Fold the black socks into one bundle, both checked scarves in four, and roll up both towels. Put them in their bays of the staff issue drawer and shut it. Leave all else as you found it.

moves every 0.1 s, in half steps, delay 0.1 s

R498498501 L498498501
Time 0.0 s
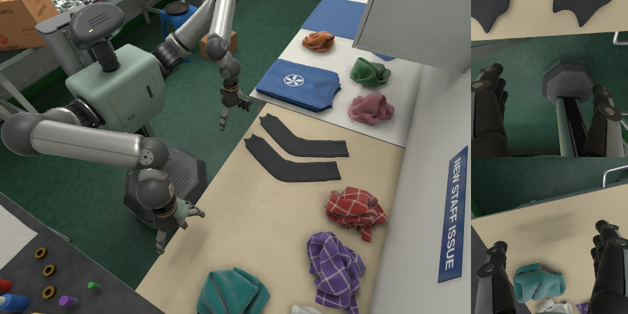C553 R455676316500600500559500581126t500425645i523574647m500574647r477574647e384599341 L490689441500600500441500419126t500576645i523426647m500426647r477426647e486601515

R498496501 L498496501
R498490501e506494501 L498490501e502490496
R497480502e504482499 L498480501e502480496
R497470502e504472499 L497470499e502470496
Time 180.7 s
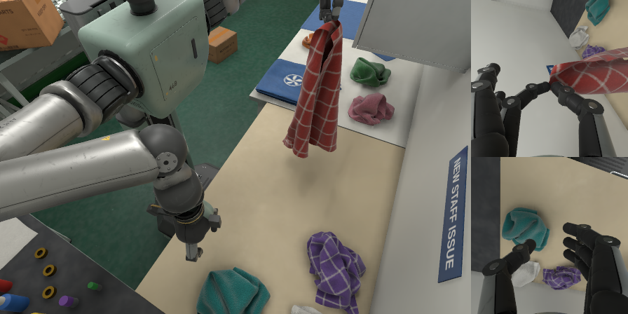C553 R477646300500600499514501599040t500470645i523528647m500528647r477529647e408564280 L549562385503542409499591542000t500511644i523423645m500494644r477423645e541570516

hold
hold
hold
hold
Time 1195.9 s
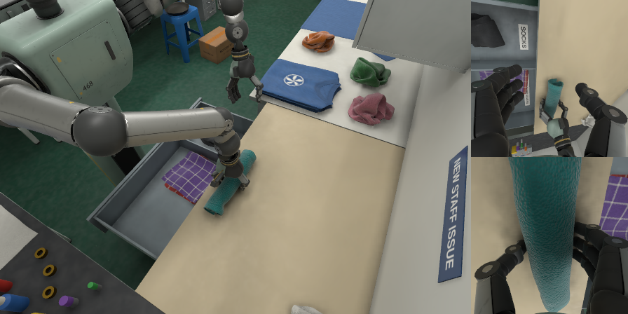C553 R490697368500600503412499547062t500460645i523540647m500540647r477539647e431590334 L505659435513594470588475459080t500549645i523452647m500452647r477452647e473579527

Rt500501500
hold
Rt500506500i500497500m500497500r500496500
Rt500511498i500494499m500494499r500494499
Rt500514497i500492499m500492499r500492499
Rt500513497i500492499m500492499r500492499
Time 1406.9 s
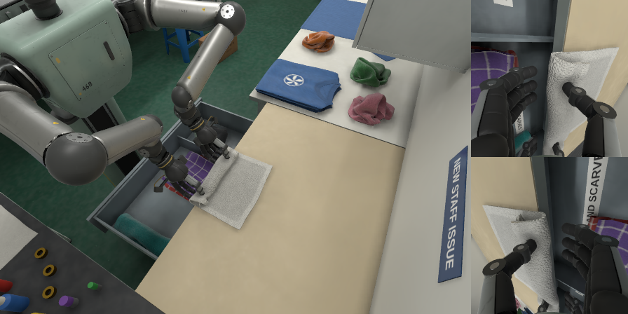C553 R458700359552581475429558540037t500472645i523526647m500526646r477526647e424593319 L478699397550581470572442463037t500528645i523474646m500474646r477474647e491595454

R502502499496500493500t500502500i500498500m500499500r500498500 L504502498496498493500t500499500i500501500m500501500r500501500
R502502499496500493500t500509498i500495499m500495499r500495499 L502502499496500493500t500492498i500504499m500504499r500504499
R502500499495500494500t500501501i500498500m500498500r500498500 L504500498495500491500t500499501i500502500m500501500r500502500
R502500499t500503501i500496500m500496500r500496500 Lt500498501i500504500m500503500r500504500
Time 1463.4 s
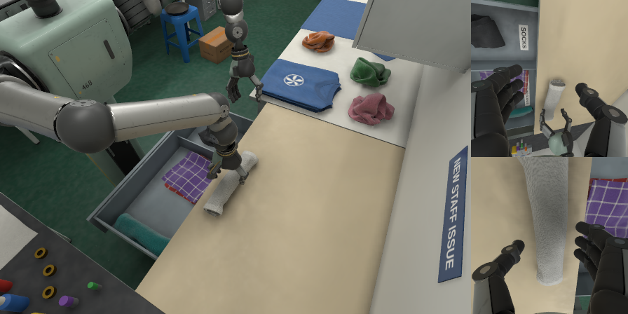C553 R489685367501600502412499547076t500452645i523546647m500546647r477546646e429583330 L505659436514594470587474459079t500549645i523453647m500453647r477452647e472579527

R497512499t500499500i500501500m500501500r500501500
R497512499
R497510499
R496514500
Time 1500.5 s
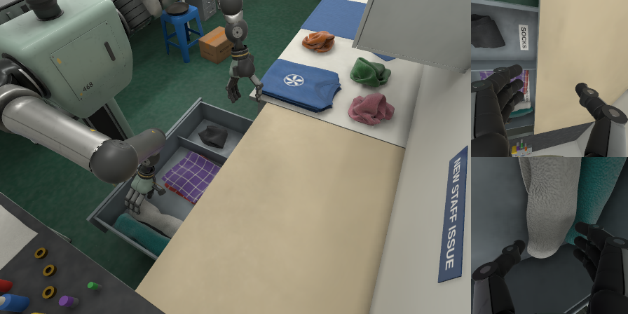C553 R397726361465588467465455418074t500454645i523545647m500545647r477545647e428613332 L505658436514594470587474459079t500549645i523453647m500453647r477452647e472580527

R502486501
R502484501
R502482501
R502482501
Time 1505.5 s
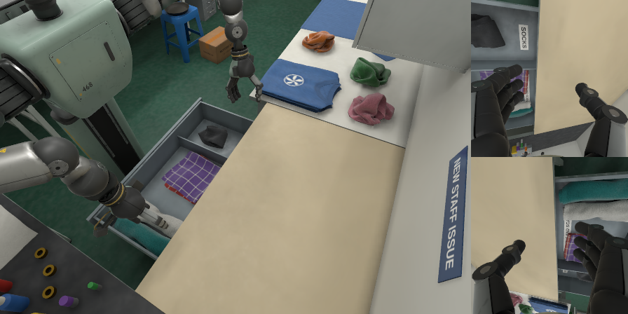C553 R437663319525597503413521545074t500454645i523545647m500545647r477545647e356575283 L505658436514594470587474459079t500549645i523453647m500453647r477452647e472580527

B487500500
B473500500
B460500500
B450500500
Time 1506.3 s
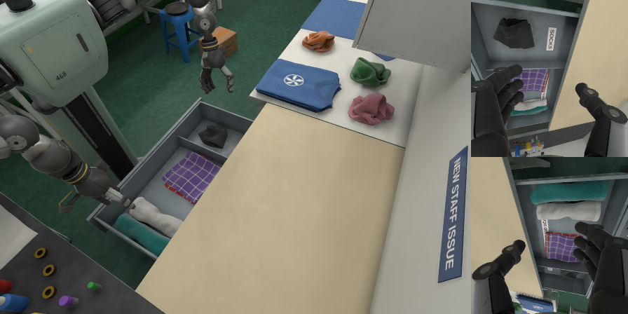C553 R408663335525597503413521545074t500454645i523545647m500545647r477545647e329575297 L475658452514594470587474459079t500549645i523453647m500453647r477452647e445580541

R501500498 B451500499
B460500500
B472500500
B486500500
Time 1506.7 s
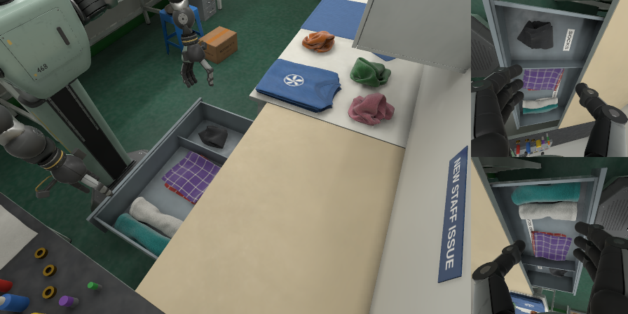C553 R389663344525597503413521545074t500454645i523545647m500545647r477545647e310575307 L457658461514594470587474459079t500549645i523453647m500453647r477452647e426580551

hold
hold
hold
hold
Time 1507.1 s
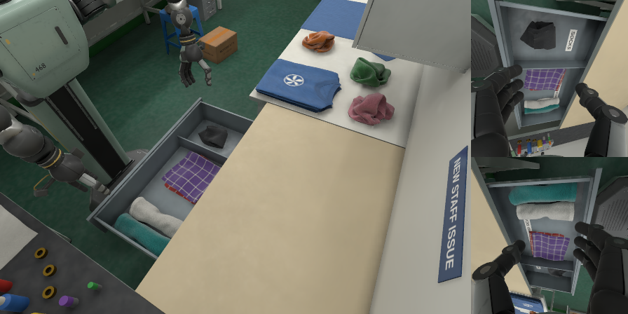C553 R389664344524597503413520546074t500454645i523545647m500545647r477545647e307575309 L456659461513595470588475459079t500549645i523453647m500453647r477452647e423580553

hold
hold
hold
hold
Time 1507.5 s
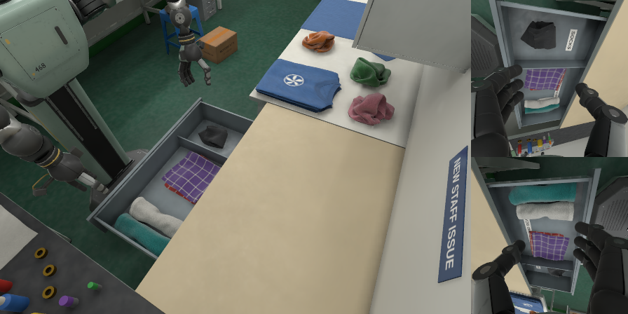C553 R388663345525597503413521545074t500454645i523545647m500545647r477545647e307575309 L455658462514594470587474459079t500549645i523453647m500453647r477452647e423580553

hold
hold
E510495
E535484
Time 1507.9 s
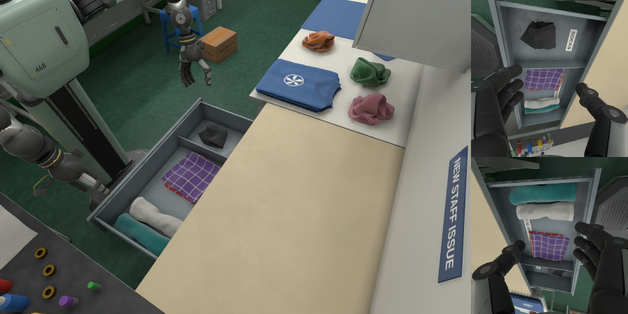C553 R388663345525597503413520545074t500454645i523545647m500545647r477545647e307575309 L456658462514594470587474459079t500549645i523453647m500453647r477452647e423580553

E565471
E586463
E585463
E563473
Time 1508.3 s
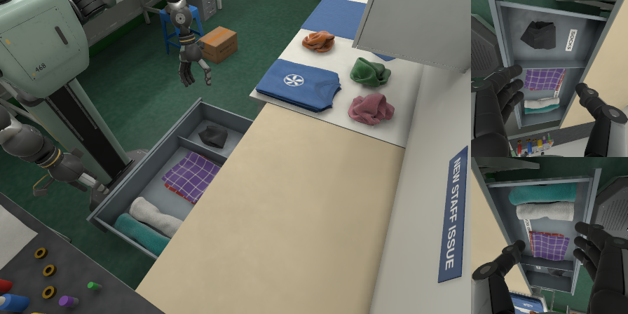C553 R388663345525597503413521546074t500454645i523545647m500545647r477545647e307575309 L456658462514594470587474459079t500549645i523453647m500453647r477452647e423580553

hold
hold
hold
hold
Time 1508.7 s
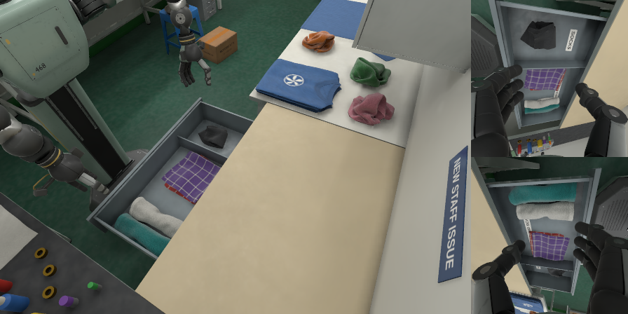C553 R388663345525597503413521545074t500454645i523545647m500545647r477545647e307575309 L456658462514594470587474459079t500549645i523453647m500453647r477452647e423580553

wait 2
R495510516501500502500t500501500m500499500
R490522532502500504500t500504500i500496500m500496500r500496500
R488526538503500505500t500508500i500493500m500492500r500493500
R488526538501502506500t500511500i500490500m500490500r500490500
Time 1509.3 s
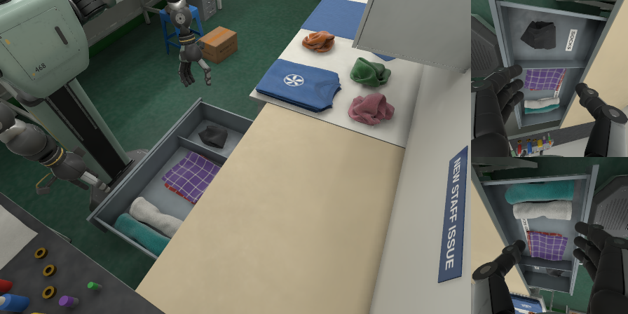C553 R387666348523597504413519546072t500454645i523544647m500544647r477544647e309575309 L456658462514594470587474459079t500549645i523453647m500453647r477452647e423580553

R488526538501502506500t500511500i500489500m500489500r500489500
R487526536503500505500t500506499i500497499m500497499r500497499
R488524533503500505500t500501500i500499500m500499500r500499500
R488524533503500505500t500502500i500498500m500498500r500498500
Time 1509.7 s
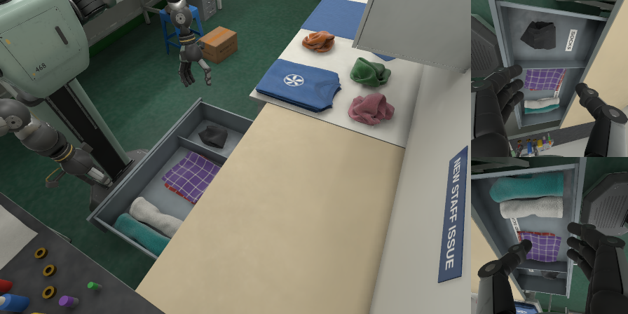C553 R385672356519598505413514547051t500465645i523534647m500533646r477534647e316576310 L456658462514594470587474459079t500549645i523453647m500453647r477452647e423580553

R488526533503500505500t500504500r500497500
R485526532503500505500t500513498i500493499m500493499r500493499
R486524530503502505500t500502500i500498500m500498500r500498500
R486524530t500504500i500497500m500497500r500497500
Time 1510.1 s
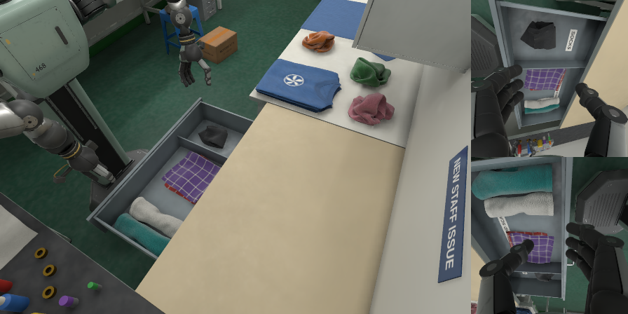C553 R382677363514599507412510547045t500469644i523532647m500531646r477531647e323578311 L456658462514594470587474459079t500549645i523453647m500453647r477452647e423580553

R485524531t500510498i500493499m500493499r500493499e525508505
R483526532502500499500t500502500i500497500m500498500r500497500e523510506
R482524530501500497500t500504500i500495500m500496500r500495500
R480522531500500496500t500502502i500494501m500495501r500494501
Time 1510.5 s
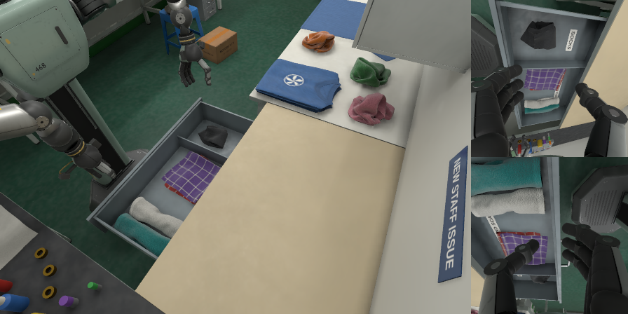C553 R379683370513599508412508548032t500476643i523526646m500526646r477526646e328580312 L456658462514594470587474459079t500549645i523453647m500453647r477452647e423580553

R480522531500500496500i500491500m500491500r500491500
R479522529500500496500t500503501i500495500m500491500r500495500
R481522528502500495500t500505500i500495500m500495500r500495500
R481524528t500503499i500499500m500499500r500499500
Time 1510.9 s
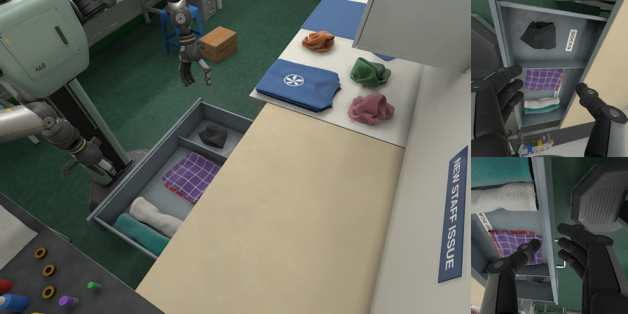C553 R375688376516598507413510548023t500478645i523519646m500519646r477519647e332584313 L456658462514594470587474459079t500549645i523453647m500453647r477452647e423580553

R482524525500500496500t500512495i500494498m500496498r500494498
R482524525500500496500t500501500i500499500m500499500r500499500
R483524524500502496500t500503500i500498500m500499500r500498500
R487526523t500507498i500496499m500496499r500496499
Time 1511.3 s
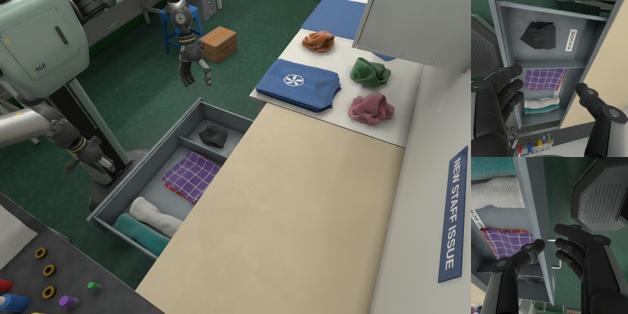C553 R372694382519598508413513548013t500485643i523515646m500515645r477515646e336590314 L456658462514594470587474459079t500549645i523453647m500453647r477452647e423580553

R491528521501500497500t500498501i500500501m500501500r500500501
R493528517502500495500t500501500i500499500m500499500r500499500
R496516509t500496502i500502501m500502501r500502501e491534496
R498504501e476542492
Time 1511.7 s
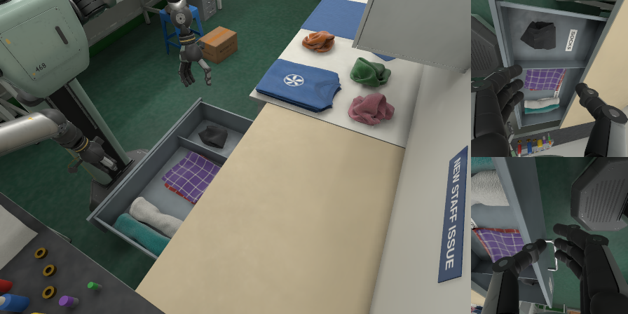C553 R370700387522597508414515549011t500486644i523515646m500515645r477515646e340596315 L456659462514594470587474459079t500549645i523453647m500453647r477452647e423580553

R499498498500500500500e471546493
R496500497e469548493
R496500497e469550496
Re470550500
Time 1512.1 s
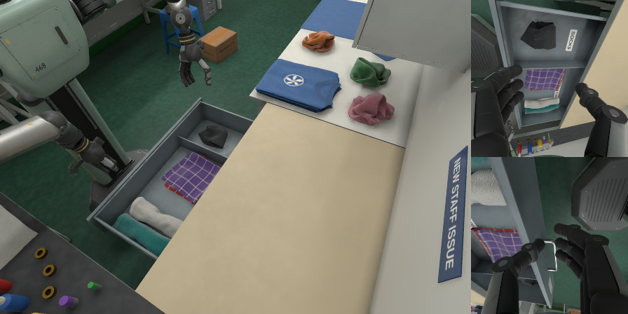C553 R370701387522597508414515549014t500484645i523515647m500516646r477515647e334606313 L456658462514594470587474459079t500549645i523453647m500453647r477452647e423580553

Rt500499500e474548502
R499500498497500499500t500501500i500499500r500499500e479548502
R497514504495502494500t500504500i500496500m500497500r500495500e491546509
R498530513493502486500t500505500i500495500m500496500
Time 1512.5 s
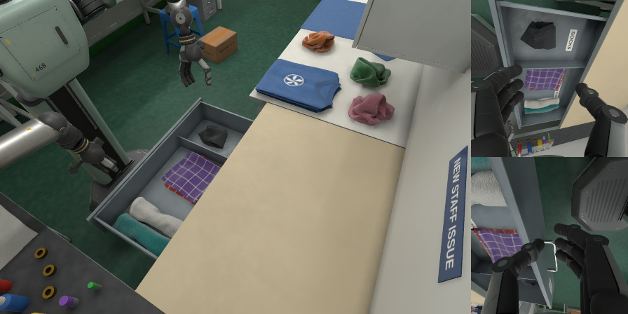C553 R370701387522597508414516549014t500483645i523515647m500516646r477515647e329616314 L456658462514594470587474459079t500549645i523453647m500453647r477452647e423580553

R498540517491502482500t500505500i500495500r500495500
R498542517491504482500t500505500i500495500m500496500r500495500
R498544517491504482500t500505500i500495500m500496500r500495500
R497544515491504482500t500505500i500495500m500496500r500495500
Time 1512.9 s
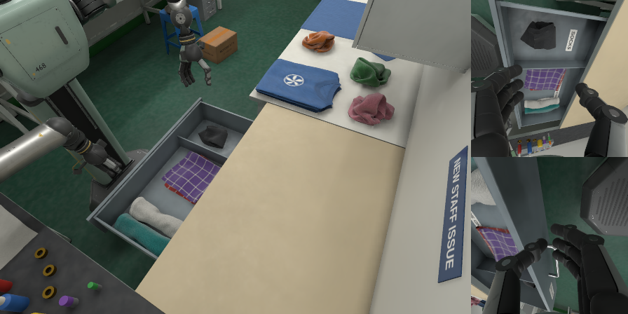C553 R370709390533594501418528549006t500488645i523510647m500512646r477510647e328627317 L456658462514594470587474459079t500549645i523453647m500453647r477452647e423580553

R495536512492502484500t500504500i500495500m500496500r500496500
R496526505493502488500t500503500m500496500
R497516508497502490500m500496500e507478492
R499514507497502490500t500505498i500497499m500498499r500497499e537468497
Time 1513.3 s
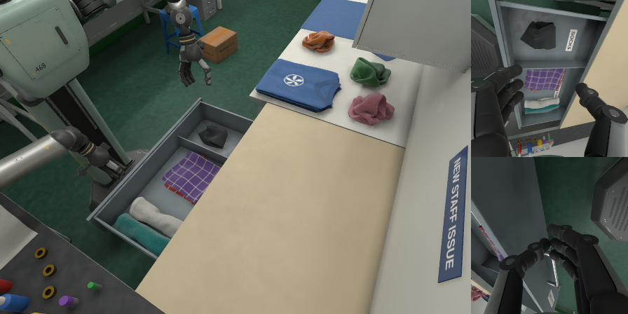C553 R370717393543590495423540549000t500493645i523505647m500508647r477505647e322633318 L456658462514594470587474459079t500549645i523453647m500453647r477452647e423580553

R502514504496502493500i500498499m500498499e561466504
R504510500498502492500t500504498r500498499e575466515
R506510499498500492500
R504512500499500494500t500503499e539502518
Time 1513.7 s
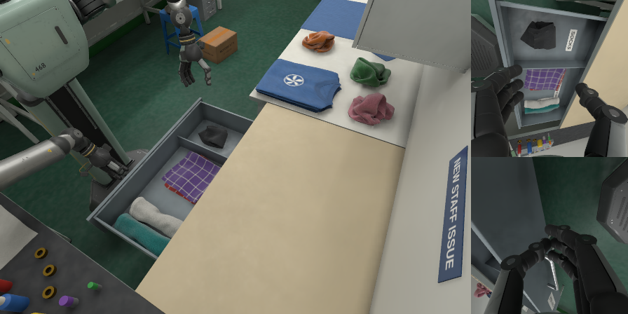C553 R371720393549587492426546549000t500494645i523503646m500509647r477503646e334626319 L456658462514594470587474459079t500549645i523453647m500453647r477452647e423580553

R504512503499502494500e493536513
R501514493496504493500e474560516
R510518484493504490500e472570524
R518522482493504488500e485564531
